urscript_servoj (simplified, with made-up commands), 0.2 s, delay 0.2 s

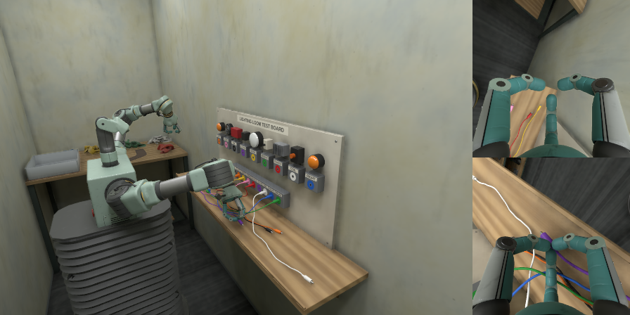R joints 112 36 -117 110 -139 133 110, 465 -310 32, -1 -59 -81, 1 81 -59, 5, tips 0 -10 131, 10 4 132, -9 5 132. L joints 158 57 -129 104 -141 135 40, 435 484 283, 29 51 -81, 40 71 58, 22, tips 0 19 133, 16 -10 133, -17 -9 133. Torso joints 216. Base. Camera 4 -1182 640, 44 84 -31, 88 -48 -4
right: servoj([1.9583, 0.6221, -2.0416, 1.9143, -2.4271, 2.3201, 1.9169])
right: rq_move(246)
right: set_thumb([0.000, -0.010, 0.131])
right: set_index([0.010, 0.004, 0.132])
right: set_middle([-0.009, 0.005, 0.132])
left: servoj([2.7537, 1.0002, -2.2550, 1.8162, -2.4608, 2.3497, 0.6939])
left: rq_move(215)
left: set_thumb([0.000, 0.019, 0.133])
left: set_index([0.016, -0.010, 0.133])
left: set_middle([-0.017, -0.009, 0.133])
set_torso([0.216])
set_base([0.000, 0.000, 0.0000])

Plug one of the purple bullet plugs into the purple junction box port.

right: servoj([1.9769, 0.6191, -2.0424, 1.9102, -2.4173, 2.3298, 1.9015])
right: rq_move(255)
right: set_thumb([0.000, -0.006, 0.129])
right: set_index([0.000, 0.000, 0.127])
right: set_middle([0.000, 0.000, 0.126])
left: set_middle([-0.017, -0.010, 0.133])
set_base([0.000, 0.000, 0.0003])
